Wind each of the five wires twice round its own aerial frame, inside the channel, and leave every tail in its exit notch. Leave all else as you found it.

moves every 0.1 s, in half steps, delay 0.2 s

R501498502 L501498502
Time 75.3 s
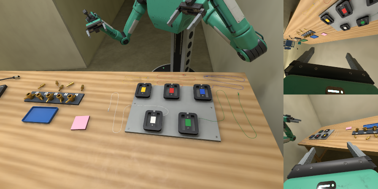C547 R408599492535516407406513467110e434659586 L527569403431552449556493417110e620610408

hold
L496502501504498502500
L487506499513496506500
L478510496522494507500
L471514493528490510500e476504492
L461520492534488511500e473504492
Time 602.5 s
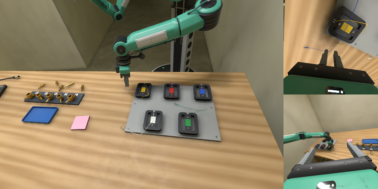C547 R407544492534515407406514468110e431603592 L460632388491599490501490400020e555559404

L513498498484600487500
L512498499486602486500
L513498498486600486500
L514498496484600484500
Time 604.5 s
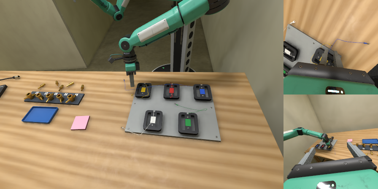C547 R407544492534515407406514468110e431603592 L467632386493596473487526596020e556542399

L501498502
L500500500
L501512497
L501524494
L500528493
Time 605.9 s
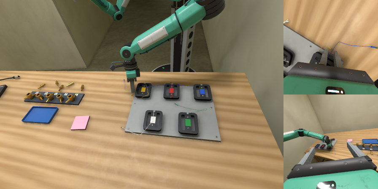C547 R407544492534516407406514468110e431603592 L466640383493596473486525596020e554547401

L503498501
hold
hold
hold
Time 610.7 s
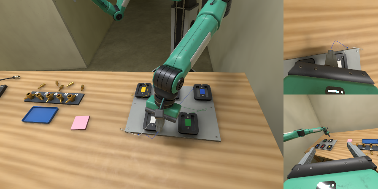C547 R408544493534516407406514468110e431603592 L500625311481594473411495545000e562548399

L579512445484474506500
L568512454486480504500
L552512466489484505500
L534512472489488505500
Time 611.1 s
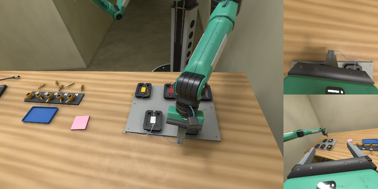C547 R408544493534515407406514468110e431603592 L517628300486591461404496527000e570550398

L525514476489492505500
L520514479488494503500
R500498500 L522514478488494503500
L524508479491494504500
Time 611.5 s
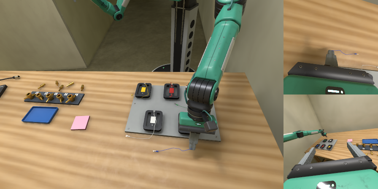C547 R408544493534515407406514468110e431603592 L526632296487588455402495519000e574552399

L528502481493492504500
R502500499 L531498482495490503500
L535494481498490501500
L548474485506486501500
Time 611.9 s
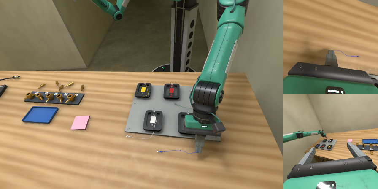C547 R407543493534515407406514468110e431603592 L532635295488587451401495514000e577554399

L562452488513480498500
L575450493518476498500
L581458499516474499500
L588474502515474497500
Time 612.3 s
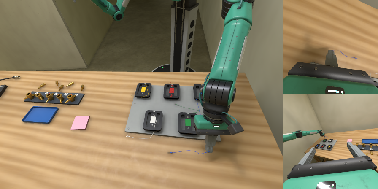C547 R407544493534515407406514468110e431603592 L541631294494590457400495503000e580551398

L593486505513472498500
L593496513511468498500
L593502517509468496500
L579506517505472497500
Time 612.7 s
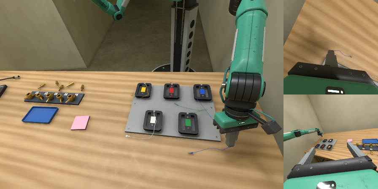C547 R407544493534515407406514468110e431603592 L558626296502595469401497483000e587547397

L560508515501478497500
L538504506499488498500
hold
L511496498499498498500
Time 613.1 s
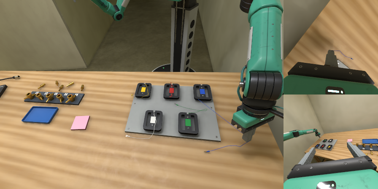C547 R407544492534516407406514468110e431603592 L573628300509597476407500464000e596546398

hold
hold
hold
L544514512499484498500
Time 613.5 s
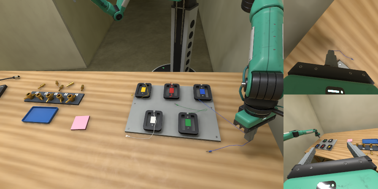C547 R407544492534516407406514468110e431603592 L575628301510597476407500462000e597546398

L577532528501470497500
L588538542502466496500
L584536550502464496500
L579530560502464499500e562486514
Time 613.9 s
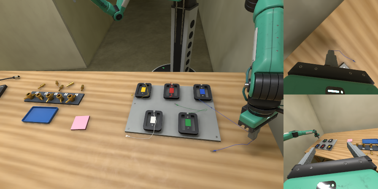C547 R407544492534516407406514468110e431603592 L582632304513597478412501452000e602546399

L575526570503462498500
L571518578505462497500
L564514585506460494500
L556506590507460493500
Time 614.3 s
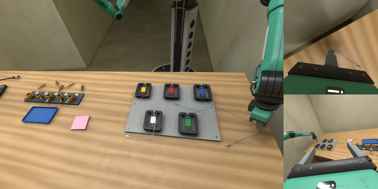C547 R407544492534516407406514468110e431603592 L597639317519597485428503431000e616543403

L550500596511458491500
L539496599511458491500
L530496603511456491500
L519496605508454487500
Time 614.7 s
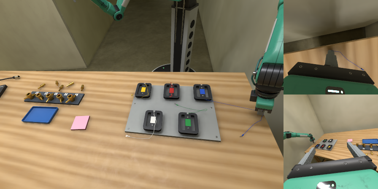C547 R408544492534516407406514468110e431603592 L608641336526596497452510413000e630539408

L510496604506452487500
L500496604499452488500
L488496602493454490500
L477496599490454492500
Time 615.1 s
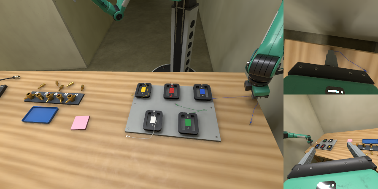C547 R408544492534516407406514468110e431603592 L612641358532594511485517403000e638535413

L470496595487454492500
L459496590486454493500
L450496587487454494500
L443496577488454496500
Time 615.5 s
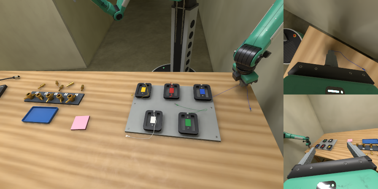C547 R408544492534516407406514468110e431603592 L607641378533593515520509402000e644532417

L436496569488454496500
L427496563488454496500
L421498558486454497500
L414498548488450503500e466518477
